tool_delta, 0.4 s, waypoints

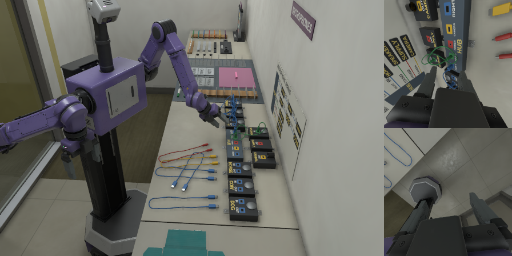R -361 661 793, 0 100 0, -53 0 -85, 94. L 148 806 1299, 65 73 20, -75 58 33, 50. Base. Camera 951, 0 54 84, 100 0 0

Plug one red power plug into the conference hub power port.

R500499500 L542537475499489576500 B500500500
